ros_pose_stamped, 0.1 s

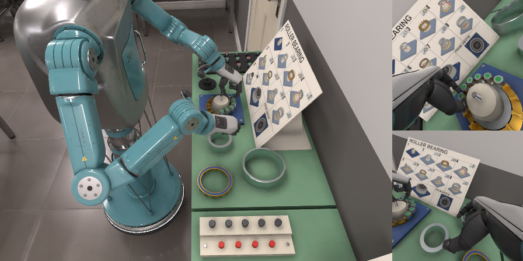R 419 -225 976, 0 42 -91, 100 0 0, 42, tips 15 7 124, 15 86 125, 7 44 74. L 470 29 903, -1 1 -100, -99 16 1, 13, tips 15 -26 124, 15 -64 125, 7 -44 65. Base. Camera 357 -808 1637, -3 67 -75, 100 0 -4
right_pose: {position: {x: 0.4190, y: -0.2252, z: 0.9757}, orientation: {x: -0.689, y: -0.691, z: -0.155, w: 0.153}}
right_gripper: {position: 0.0424}
right_thumb: {thumb_x: 0.0148, thumb_y: 0.0073, thumb_z: 0.1243}
right_index: {index_x: 0.0148, index_y: 0.0857, index_z: 0.1253}
right_middle: {middle_x: 0.0066, middle_y: 0.0437, middle_z: 0.0742}
left_pose: {position: {x: 0.4702, y: 0.0293, z: 0.9027}, orientation: {x: -0.650, y: 0.760, z: 0.005, w: 0.000}}
left_gripper: {position: 0.0130}
left_thumb: {thumb_x: 0.0152, thumb_y: -0.0262, thumb_z: 0.1242}
left_index: {index_x: 0.0153, index_y: -0.0644, index_z: 0.1252}
left_middle: {middle_x: 0.0067, middle_y: -0.0441, middle_z: 0.0646}
base: {forward: 0.0000, left: 0.0000, turn_left: 0.000}

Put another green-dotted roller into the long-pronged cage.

right_gripper: {position: 0.0423}
right_thumb: {thumb_x: 0.0148, thumb_y: 0.0074, thumb_z: 0.1243}
right_index: {index_x: 0.0147, index_y: 0.0859, index_z: 0.1253}
right_middle: {middle_x: 0.0066, middle_y: 0.0439, middle_z: 0.0737}
left_gripper: {position: 0.0137}
left_thumb: {thumb_x: 0.0152, thumb_y: -0.0264, thumb_z: 0.1242}
left_index: {index_x: 0.0147, index_y: -0.0669, index_z: 0.1252}
left_middle: {middle_x: 0.0066, middle_y: -0.0435, middle_z: 0.0714}
